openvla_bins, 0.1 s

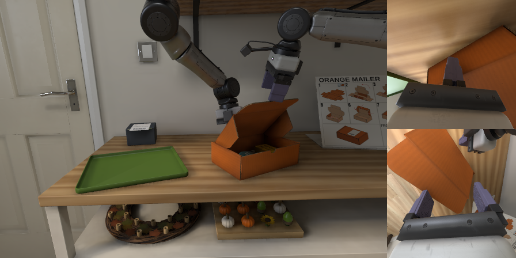R 226 -111 614, -13 84 53, 8 -52 85, 86. L 144 27 777, 14 99 1, 93 -13 -35, 0. Base. Camera 288, -3 -97 -25

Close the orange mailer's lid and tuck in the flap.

128 127 128 131 128 129 234 129 128 127 128 128 128 1 128 128 128
